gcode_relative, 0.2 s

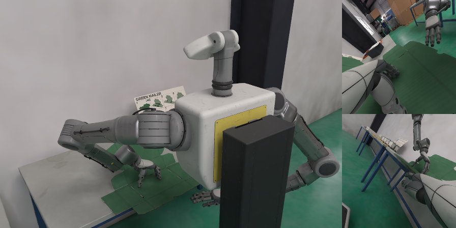R 256 -151 715, 22 26 -94, 60 72 34, 40, tips 30 104 101, 28 155 105, 5 166 110, -19 157 105. L 520 50 816, 1 -2 -100, -10 100 -2, 99, tips 9 7 133, 25 -108 135, 7 -107 134, -11 -109 131. Base. Camera -629 612 1726, 79 -48 -39, -53 -84 -3

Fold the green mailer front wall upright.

T1 G91 G1 X12.3 Y4.9 Z-0.6
T2 G91 G1 X0.0 Y0.0 Z0.0 A0.0 B0.0 C0.0 S99.6
T2 M100 (middle) -0.2 -1.7 0.9
